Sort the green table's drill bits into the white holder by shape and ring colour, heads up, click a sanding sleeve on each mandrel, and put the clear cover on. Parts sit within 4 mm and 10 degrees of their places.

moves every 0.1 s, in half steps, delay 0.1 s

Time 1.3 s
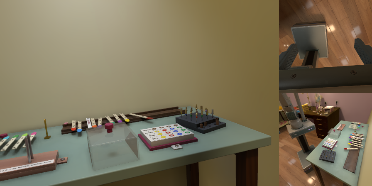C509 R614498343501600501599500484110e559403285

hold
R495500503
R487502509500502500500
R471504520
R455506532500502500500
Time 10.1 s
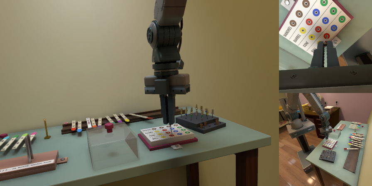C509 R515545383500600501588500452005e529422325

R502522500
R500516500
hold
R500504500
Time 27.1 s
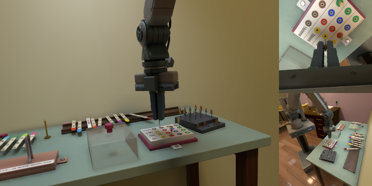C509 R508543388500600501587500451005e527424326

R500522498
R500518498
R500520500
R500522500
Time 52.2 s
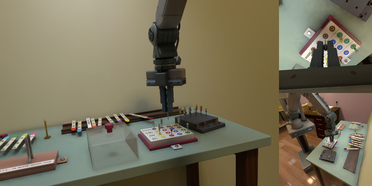C509 R517542403500600501587500451007e532430334

R500502500
R500506500
R500512500
R500520500
R500524500
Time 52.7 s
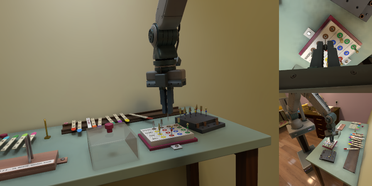C509 R517543403500600501587500451007e532431334

R502522500
R502518500
R500520500
R500522500
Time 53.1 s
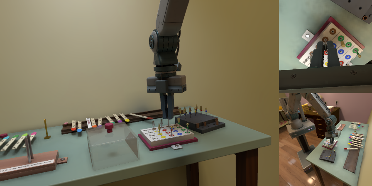C509 R517547403500600501587500451007e532433336

R500516500
hold
hold
R500500500500500500510
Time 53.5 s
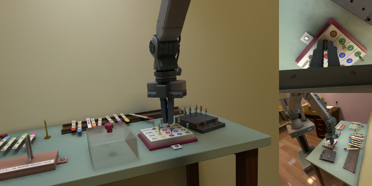C509 R517550403500600501587500451007e532434338

R500500500500500500509
hold
hold
R500498500
R500492500
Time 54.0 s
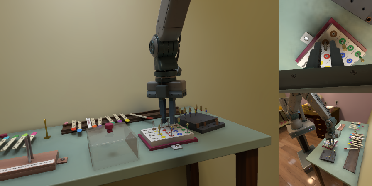C509 R517550403500600501587500451016e532434338

R500484500
R500470500
R506458501
R529452514500496500500
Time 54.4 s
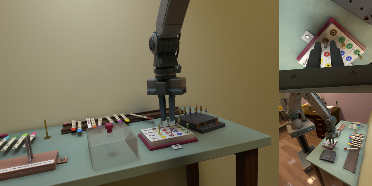C509 R517547403500600501587500452016e532433336

R559458529498490500500
R582476542498486500500
R591492547500484500500
R596500548500484500500
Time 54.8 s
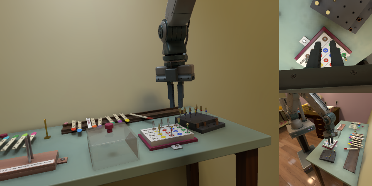C509 R527539408500600501590500457016e538431336

R596500548500484500500
R588504543500486500500
R575508536502486500500
R550514523
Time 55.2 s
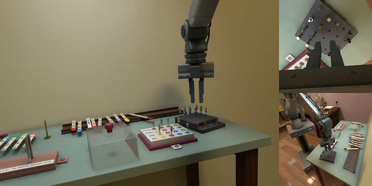C509 R546539418500600501594500467016e548438341

R525516513500496500500
R507512507
hold
hold
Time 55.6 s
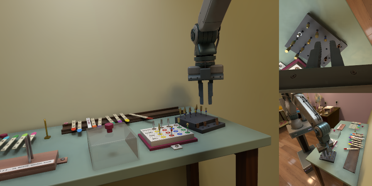C509 R553542421500600500596500471016e552442344

hold
R500514498
R500528498
R500536498
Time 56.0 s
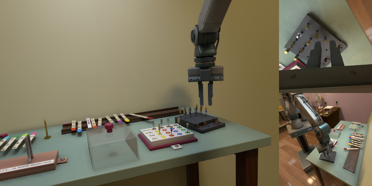C509 R553544421500600501596500471016e552442344

R500532500
R500520500
R500508500
hold
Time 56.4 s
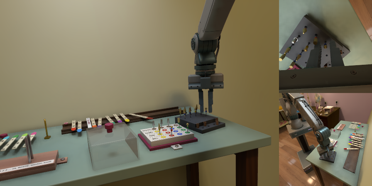C509 R553549421500600501596500471016e552445346

R500500500500500500484
hold
hold
hold
R502498498
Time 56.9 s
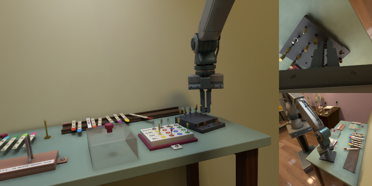C509 R553549421500600501596500471005e552445346

R502490498
R500474500
R500450500
R495432497
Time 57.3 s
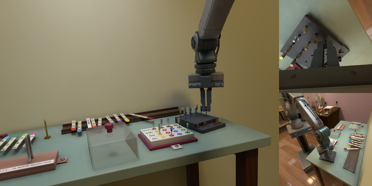C509 R553547421500600501596500471005e552444345

R479434476500504500500e495452464
R457448452500510500500
R439470431500512500500
R431488422500512500500
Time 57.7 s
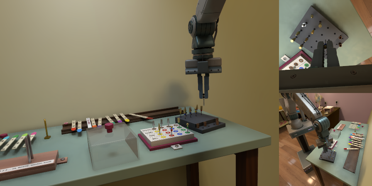C509 R549535416500600501595500468005e550435338

R428500419498514500500
R430500418498514500500
R430500418500514500500
R431506420500512500500
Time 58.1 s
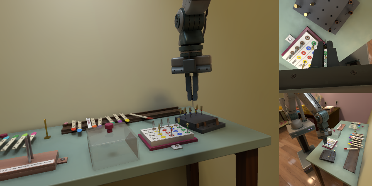C509 R535534400500600501591500459005e543424329

R444522434498510500500
R459536451498508500500
R478538474
R492530489500502500500
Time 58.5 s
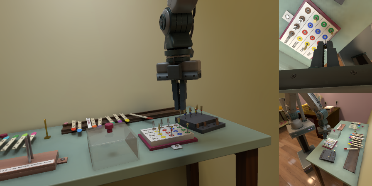C509 R523538386500600501588500452005e537420323

R500516500
hold
R500500500
hold
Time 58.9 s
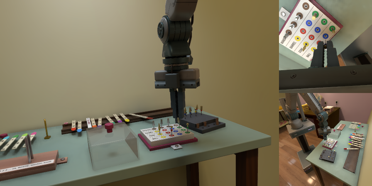C509 R522542385500600501587500451005e536421324

R500502500
R500508500
R500514500
R500520500
R500524500
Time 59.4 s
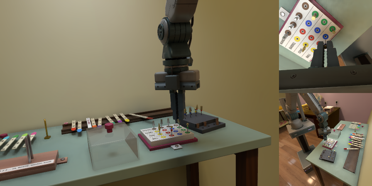C509 R522543385500600501587500451005e536422325

R500522500
R500518500
R502520500
R502522500
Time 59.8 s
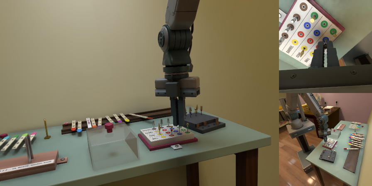C509 R522547385500600501587500451005e535424328

R500516500
hold
hold
hold
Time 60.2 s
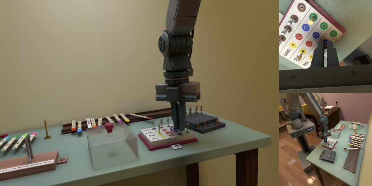C509 R522550385500600501587500451005e535425329

R500500500500500500511
hold
hold
hold
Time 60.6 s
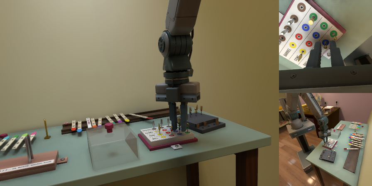C509 R522551385500600501587500451016e535425329

hold
R500494500
R500484500
R500470500
R503458505500498500500
R513452536500492500500
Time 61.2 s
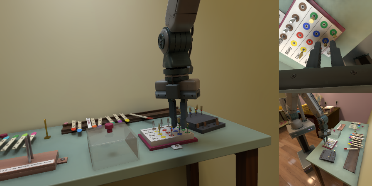C509 R522548385500600501587500451016e535424328

R527456570500486500500
R536474599500482500500
R540492608500482500500
R538504607500482500500
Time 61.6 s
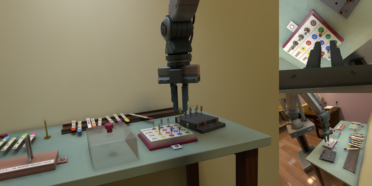C509 R526539397500600501591500459016e539425330

R534508595500482500500
R524514567500488500500
R515518536502494500500
R505512513
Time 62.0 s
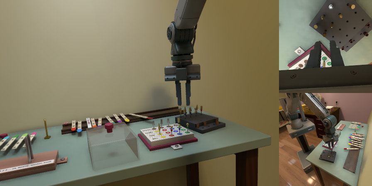C509 R533540416500600500595500470016e542437341

R501504504
hold
hold
R502514498
R502528498
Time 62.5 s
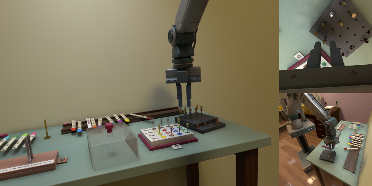C509 R534542418500600501596500471016e543439342

R500538498
R500534500
R500522500
hold
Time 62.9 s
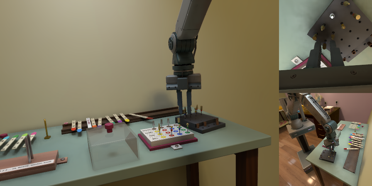C509 R534548418500600501596500471016e542442344

hold
R500500498500500500484
hold
R500500500
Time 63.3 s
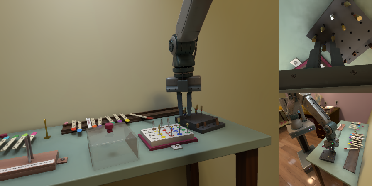C509 R534550418500600501596500471015e543442344

hold
R500498500
R500488500
R500474500
R500450500
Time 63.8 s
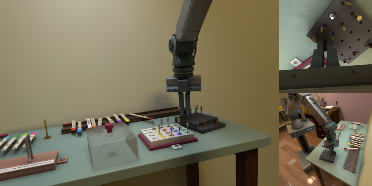C509 R534549418501600501596500471005e542442344

R497432496
R480432473498508500500
R461448447498516500500
R446474425500522500500
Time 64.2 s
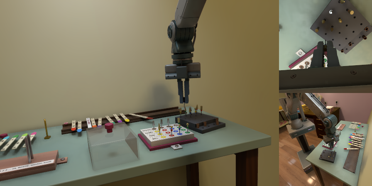C509 R532537416500600501595500469005e542436339

R440496418500522500500
R448520427500520500500
R461536447500516500500e483488487
R479540469498510500500
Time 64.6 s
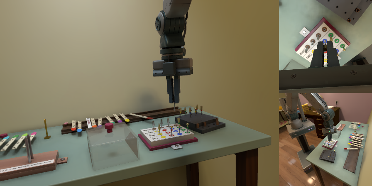C509 R521535401500600502589500455005e536426330

R494532489
R500518498
hold
hold
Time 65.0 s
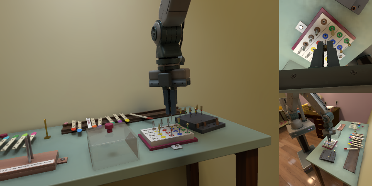C509 R519542397500600501587500451005e535427331

hold
R500506500
R500512500
R500520500
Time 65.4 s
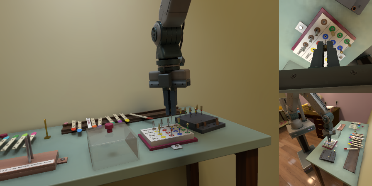C509 R519543397500600501587500451005e535427331

R500522500
R500522498
R500518500
R500520500
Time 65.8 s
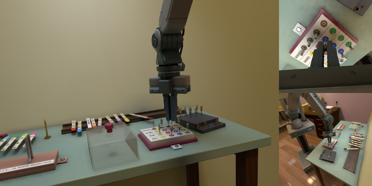C509 R518547397500600501587500451005e534429333

R500522500
R500516500
R502506500
hold
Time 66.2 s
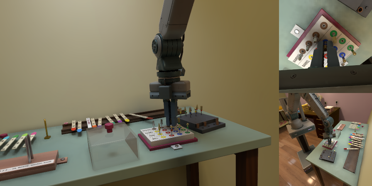C509 R518551397500600501587500451005e534431335

hold
R500500500500500500510
hold
hold
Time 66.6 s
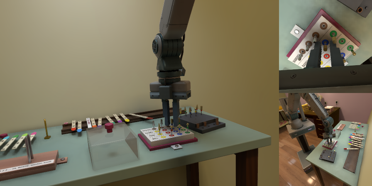C509 R519551397500600501587500451015e534431335

hold
R500498500
R500492500
R500484500
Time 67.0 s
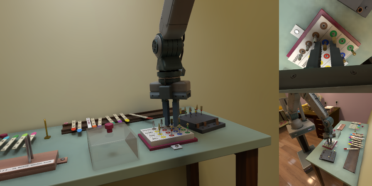C509 R519550397500600501587500451015e534431335

R500470500
R505458505
R524452526500494500500
R545458552500486500500
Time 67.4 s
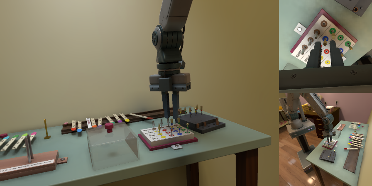C509 R519544398500600501587500451015e534428333

R564476573500482500500
R570492582500480500500
R569502578500480500500
R561508567500482500500
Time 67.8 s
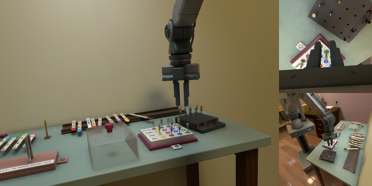C509 R532539412500600501593500463015e541433337

R542514545500488500500
R521518524
R506512509
R501504504502500500500
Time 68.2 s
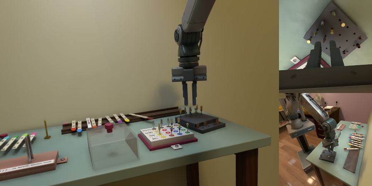C509 R539542420500600500595500470015e546441343

R500500502
hold
R500502498
R500512498
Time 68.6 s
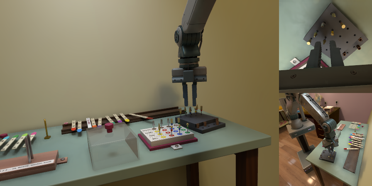C509 R539542421500600501595500470015e546441344

R500526498
R500534500
R500534500
R500520500
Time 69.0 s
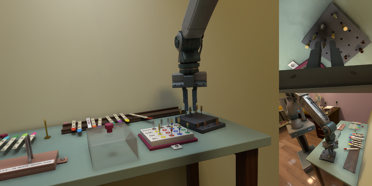C509 R539547421500600501595500470015e546443345

hold
R500500500
R500500500500500500484
hold
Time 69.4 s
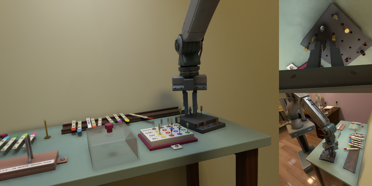C509 R539549421500600501595500470013e546445346

hold
hold
R500494500
R500484500
R500462500
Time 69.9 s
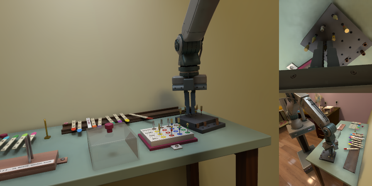C509 R539549421500600501595500470005e546444346

R500438500
R491430486500504500500
R473440459500508500500
R458460433500512500500
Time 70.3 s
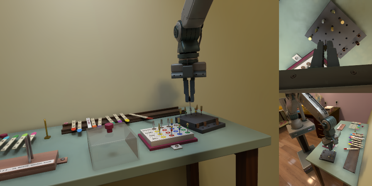C509 R538537419500600501595500468005e546439342

R447480419500516500500
R445496411498518500500
R443504410498516500500
R449514421498514500500
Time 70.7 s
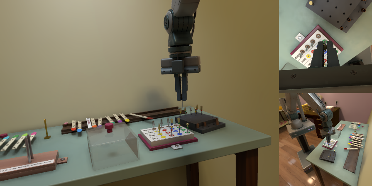C509 R527534402500600501591501458005e540427331

R461530439500512500500
R476540462500508500500
R491536484
R499524496
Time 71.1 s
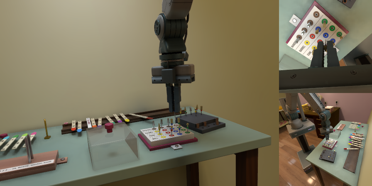C509 R520540391500600501588501452005e535422326

hold
R500502500
hold
hold
R500506500
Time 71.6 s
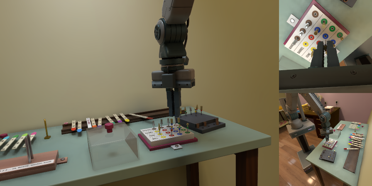C509 R520542391500600501588501452005e535424328

R500512500
R500520500
R500524500
R500522500
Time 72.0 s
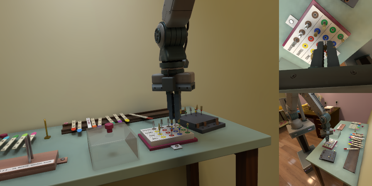C509 R520545391500600501588501452005e535425329

R500518500
R500518500
R500522500
R500516500
